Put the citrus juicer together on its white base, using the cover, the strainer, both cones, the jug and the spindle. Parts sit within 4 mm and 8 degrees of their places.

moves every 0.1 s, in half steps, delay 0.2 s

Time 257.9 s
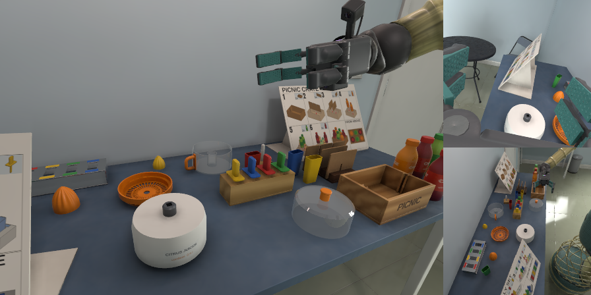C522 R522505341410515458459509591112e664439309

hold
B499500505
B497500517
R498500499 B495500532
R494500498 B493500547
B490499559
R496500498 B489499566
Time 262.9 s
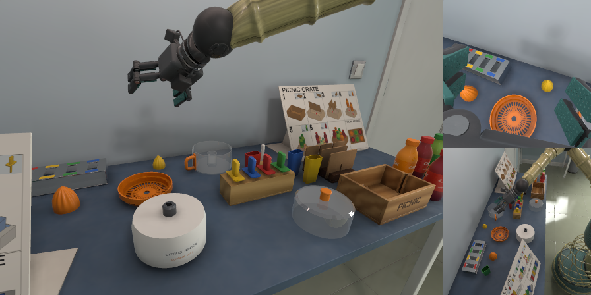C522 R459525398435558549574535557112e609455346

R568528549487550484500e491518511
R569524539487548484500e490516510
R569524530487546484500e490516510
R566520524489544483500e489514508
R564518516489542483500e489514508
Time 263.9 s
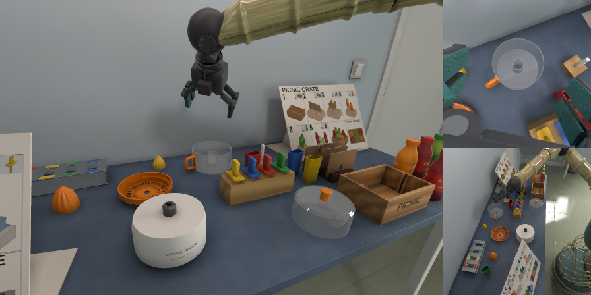C522 R494536416502581559596515477112e606465352

R537504495494522489500e494510506
R531502495494518491500e496508504
R525502495494516491500e494506503
R518500496496512493500e493502501
R513498496497508494500e496502501
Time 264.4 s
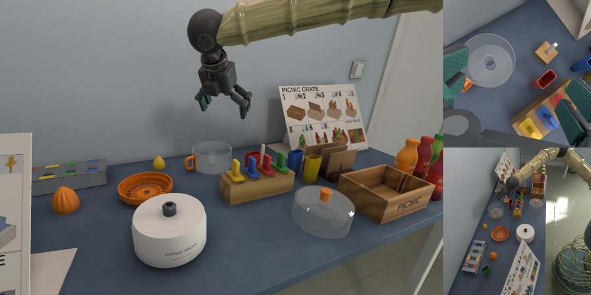C522 R504537415521583551590504457112e606467353

Re497504503
R504500499500502497500
hold
hold
hold
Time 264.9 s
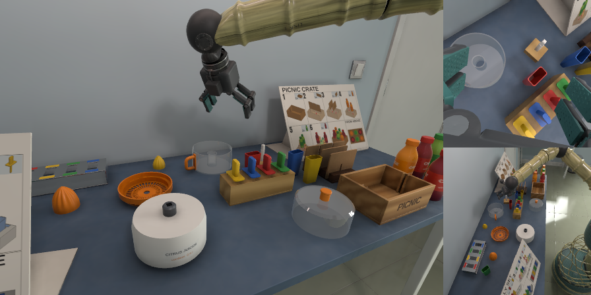C522 R507537415527583549588500452112e605468353

R496496507500504500495
R490494515500508500485
R484498524500510500500
R481504532500514500471
R476516541501516501500
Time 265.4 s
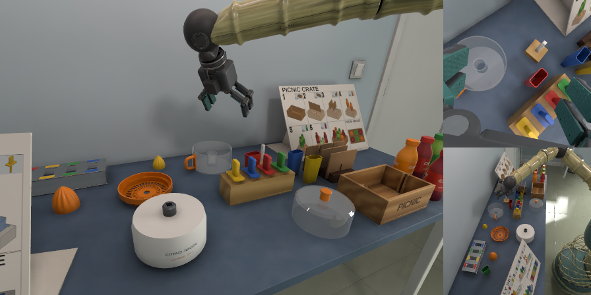C522 R505537417529583548586500449112e603468354

R473528546501518501460
R471548548500520500460
R473562546500520500464
R477574539503516500500
R484576530503512500496
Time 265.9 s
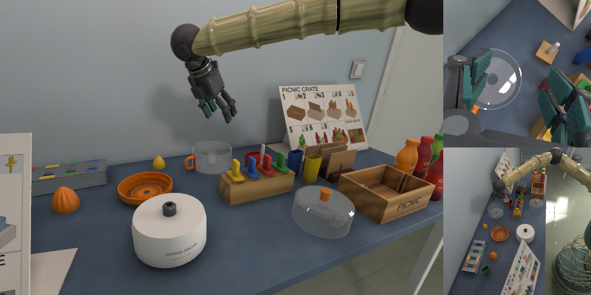C522 R499545429536584541576499435065e588475356

R490568521503508500500
R493554516501504501500
R493538507501502501500
R497524503
R499510501
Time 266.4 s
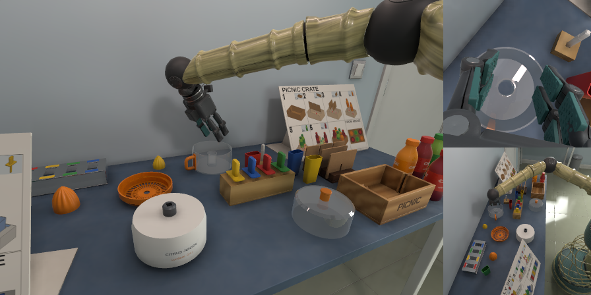C522 R495563436540583538570500428056e576488358

R500502500
hold
hold
R500508500
R499518501500500500496
R500534503
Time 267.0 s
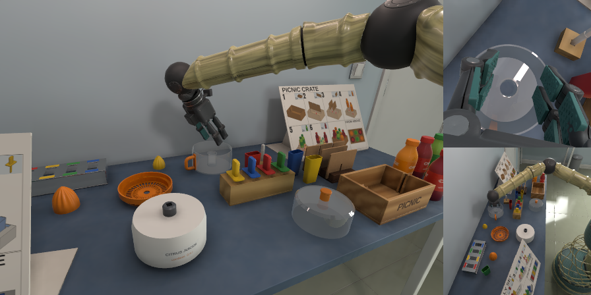C522 R495565436539583539570501428056e575490359

R500546503500500497500
R499550501
R497546500500500500500
R499536499
R501526499
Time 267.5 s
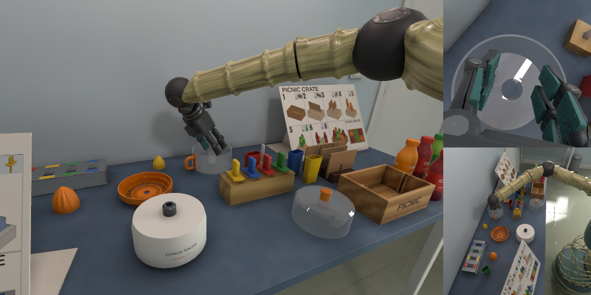C522 R494576437541583538569500428052e573495359

R499516499
R499508499
hold
R501500499500500500460
R500500500500500500460
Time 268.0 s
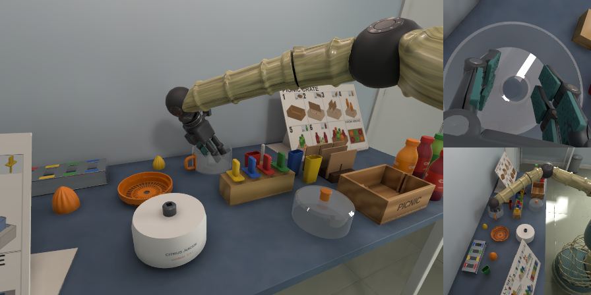C522 R494581437540583539569500428052e573498360

R500500500500500500460
R499500499500500500462
hold
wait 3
R500492500
R500484497500498500500
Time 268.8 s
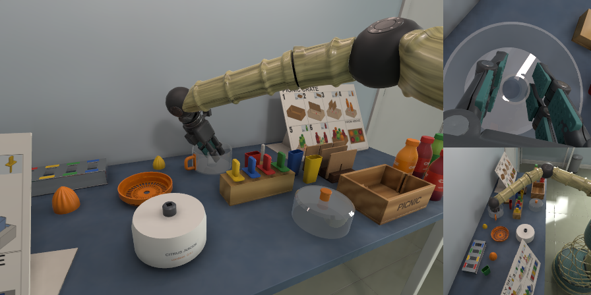C522 R494581437540583539569500428035e573498360

R499474493500494500500
R496468487500488500500
R494460480500482500500
R496456476500478500500
R493452470499472501500
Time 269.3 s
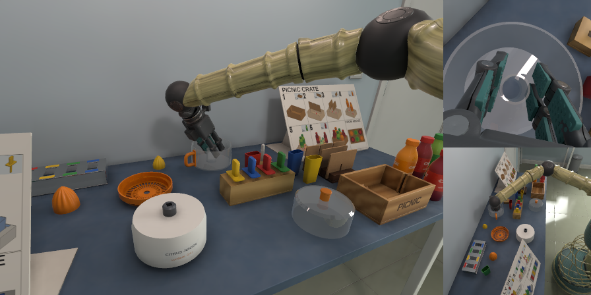C522 R494576435538583541574500433035e575494360

R490452465499468501500
R490452462500464500500
R490456462499462499500e550470496
R490458462497462500500
R490458462499464501500
